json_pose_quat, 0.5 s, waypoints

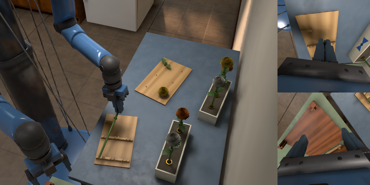R 441 -216 210, 7 0 -100, 20 98 1, 94. L 357 169 119, 21 -6 -98, 93 33 18, 7. Base. Camera 905 -324 1048, -44 50 -75, 75 66 0
{"right": {"position": [0.441, -0.216, 0.210], "rotation": [0.035, 0.100, 0.994, 0.004], "gripper": 0.094}, "left": {"position": [0.357, 0.169, 0.119], "rotation": [0.104, 0.579, 0.808, 0.036], "gripper": 0.007}, "base": [0.000, 0.000, 0.000]}

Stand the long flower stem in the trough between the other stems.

{"left": {"position": [0.448, 0.184, 0.194], "rotation": [0.016, 0.719, 0.653, 0.237], "gripper": 0.000}}
